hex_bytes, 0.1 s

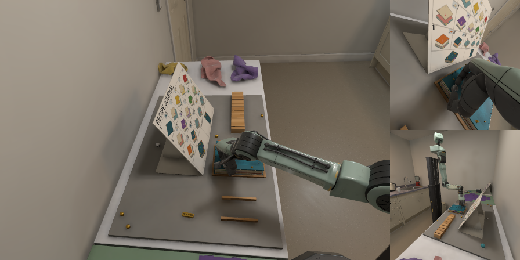R 56 770 636, 0 100 3, -31 -2 95, 11, tips 22 35 129, 23 78 131, 8 52 89, -13 49 80. Base. Camera 817, -6 67 74, 100 8 0

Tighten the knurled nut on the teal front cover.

7FD8058017FA8106B8E6E800800800800800800800800800800800800800800800
